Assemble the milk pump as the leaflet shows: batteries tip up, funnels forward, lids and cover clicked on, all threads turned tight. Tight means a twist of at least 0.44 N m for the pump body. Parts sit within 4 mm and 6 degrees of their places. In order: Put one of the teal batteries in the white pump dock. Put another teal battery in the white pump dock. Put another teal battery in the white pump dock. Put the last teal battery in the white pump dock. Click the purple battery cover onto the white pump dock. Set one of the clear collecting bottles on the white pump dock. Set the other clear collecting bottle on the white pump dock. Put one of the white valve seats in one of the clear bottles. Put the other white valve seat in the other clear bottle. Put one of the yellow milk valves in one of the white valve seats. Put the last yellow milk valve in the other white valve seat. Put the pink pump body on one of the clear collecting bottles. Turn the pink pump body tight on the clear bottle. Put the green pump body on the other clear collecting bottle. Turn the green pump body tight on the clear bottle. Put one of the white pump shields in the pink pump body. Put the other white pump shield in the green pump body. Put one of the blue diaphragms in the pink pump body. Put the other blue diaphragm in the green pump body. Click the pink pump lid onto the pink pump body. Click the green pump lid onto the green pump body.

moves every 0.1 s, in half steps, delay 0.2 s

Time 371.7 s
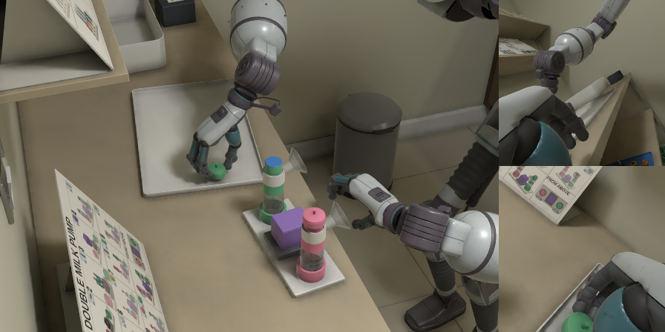C540 R475790605497600499411497455034t521531653i534586654m509585654e510716733 L550795568464582545552558437062t522484653i534401655m509401655e680811542

R546424446500466500500t503530491i498484496m499484495
R546426446500466500500t503528492i498485496m500485495
R546428448500466498500t503527492i498486496m500486495
R548430448500466498500t503526493e490464472
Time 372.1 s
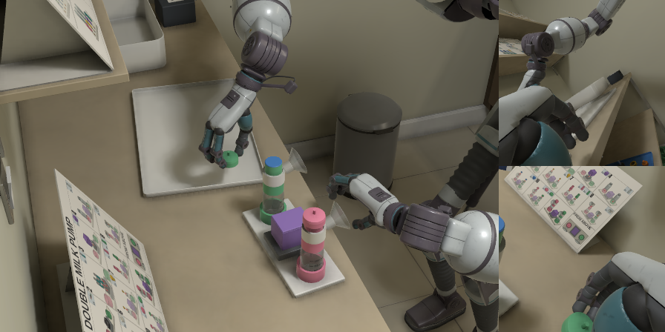C540 R484773594497600498424497435035t521530653i534586655m508585655e508708728 L551795568464582545552558437062t522484653i534401655m509401655e680811542

R548428446500464498500t503525493i498487497e490460470
R546428448500464498500m499487495e490462468
R548434448500466498500
R546438448500466498500t503527492i498486496m499486495
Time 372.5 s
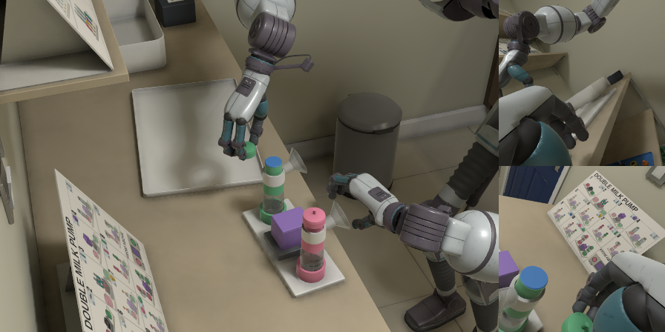C540 R495757583498600498444497417035t521530653i534585654m509585655e506700721 L551794568464582545552558437062t522484653i534401655m509401655e680810542

R544446448498466498500t503529492i498485496m500485495
R540478456498472498500i498484496
R530506466498478500500t503530491m500484494
R516528482500488500500e496508484
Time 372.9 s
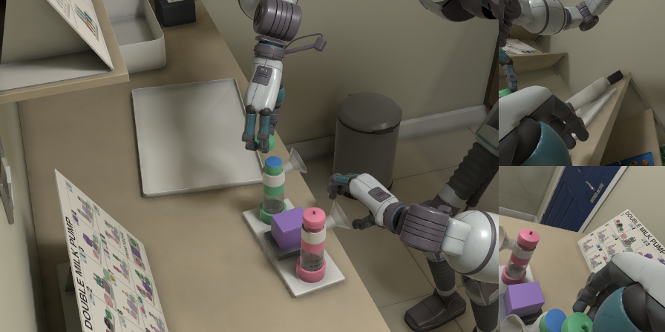C540 R505745572499600498466497406035t521530653i533586655m509585655e504697713 L551795568464582545552558437062t522484653i534401655m509401655e680811542

R504536496500496498500
R500522500
R500508502t503529492i499485496m499485495
hold
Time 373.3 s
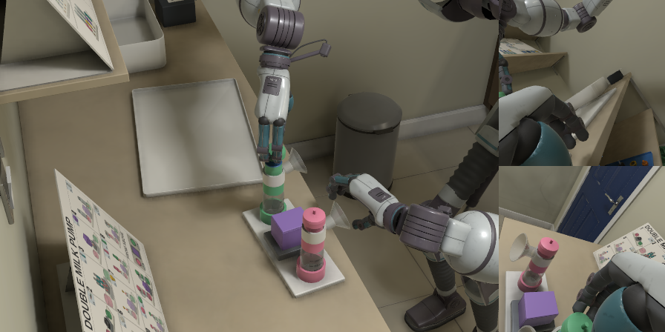C540 R508751569500600498474498403035t521530653i534585655m509585655e503699710 L551795568464582545552558437062t522484653i534401655m509401655e680811542

hold
R500500500500500502500t503527492i498486496m499486495
R498504498500500504500
R496506498500500506500
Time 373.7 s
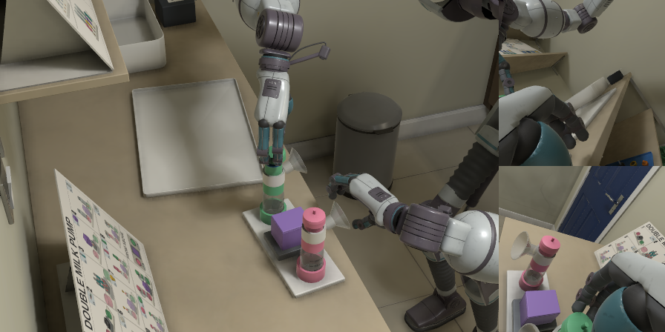C540 R508751569499600497474497404036t521529653i535585655m509585655e503699711 L551795568464582545552558437062t522484653i534401655m509401655e680811542

R498510500
R500510500t503529492
R500512500
R500510500
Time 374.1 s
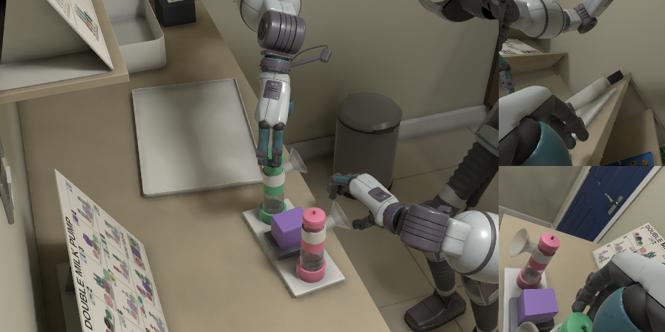C540 R508753568497600497474497404036t521529653i535585655m509585655e503700710 L551795568464582545552558437062t522484653i534401655m509401655e680811542

R500512500
R500512500
R500512500
R500510500
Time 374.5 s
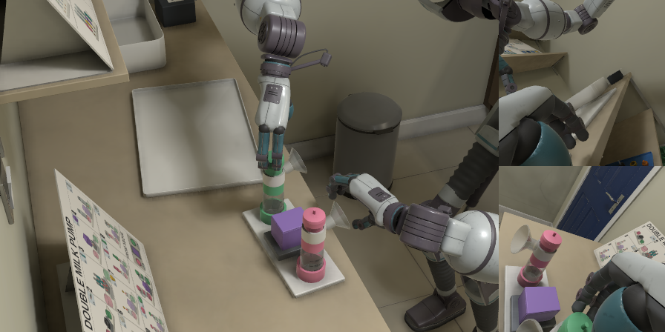C540 R508755568496600497474497404036t521529653i535585655m509585655e503702710 L551795568464582545552558437062t522484653i534401655m509401655e680811542

R500510500
R500514500
R498518500
R498522500t504530491i497485496m500485494
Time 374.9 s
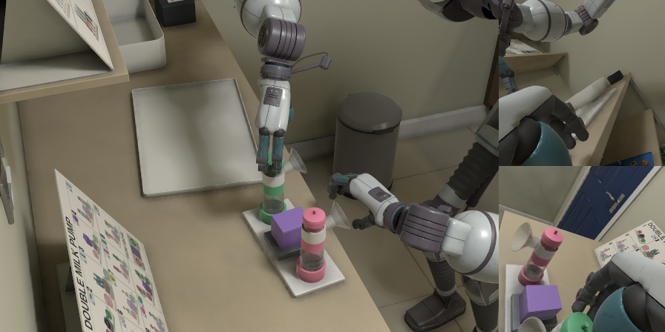C540 R508756568496600497474496404036t521529653i535585654m509585655e503702710 L551794569464582545552558437062t522484653i534401655m509401655e680811542

R500526502502500500500
R500530502t504533490i497484496m500484494
Rt504536489i497482496m499482494
Rt504537488i498482495
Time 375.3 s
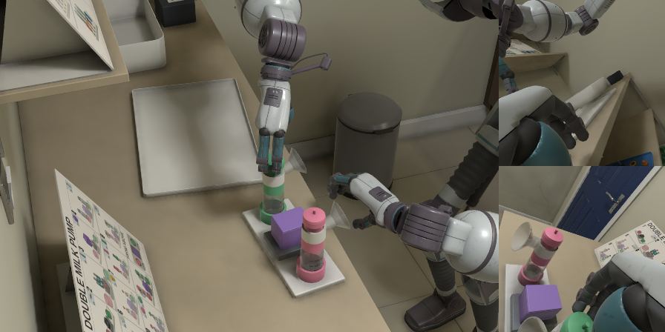C540 R508757568496600497474496404036t521529653i534585654m509585654e503703710 L551794569464582545552558437062t522484653i534401655m509401655e680811542

R498502500m499481494
hold
R498506498500500500500
L500500500
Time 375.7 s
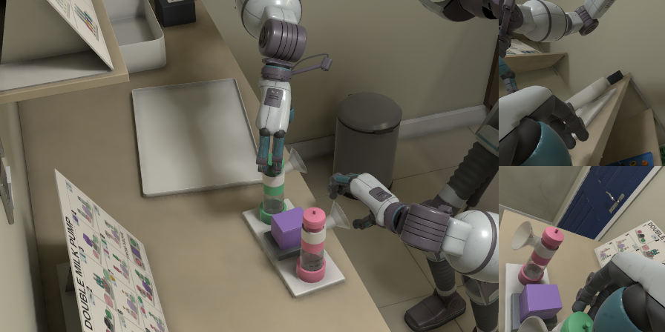C540 R508756568496600497474497404036t520529653i535585654m508585654e503703710 L551795569464582545552558437062t522484653i534401655m509401655e680811542

hold
hold
R500502500t504529492i497486496m500486495
R500500502t501511498i499495499m500494498
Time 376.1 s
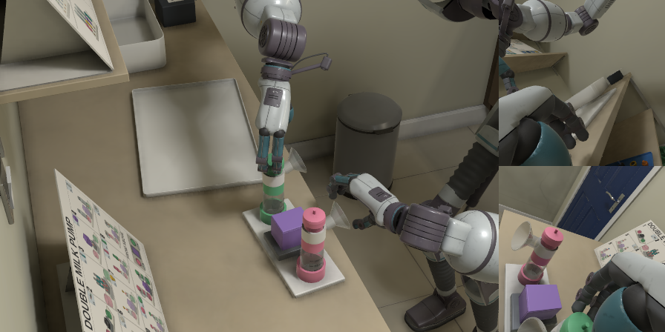C540 R508756568496600497474496404036t520529653i535585654m508585654e503703710 L551795569464582545552558437062t522484653i534401655m509401655e680811542

Rt500499500i500501500m499500500
R500500500m500501500
Ri500501500
Rt500500499i500501500m500501500
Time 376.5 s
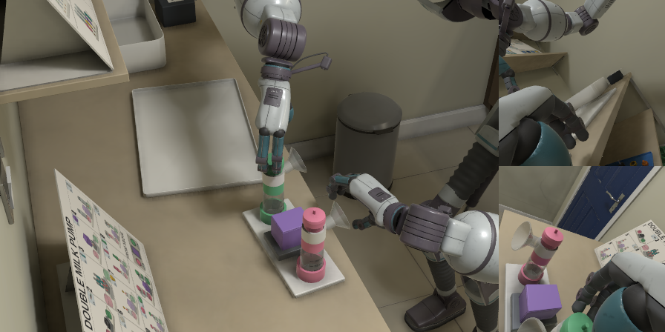C540 R508756569496600497474496404040t520526653i535587655m508587655e503703710 L551795568464582545552558437062t522484653i534401655m509401655e680811542

Rt500498500i500502500m500502500
Rt501495500i500506500m500506500
Rt501492500i499509500m501510499
Rt501494500i499507500m501507500
Rt501497500
R500496500
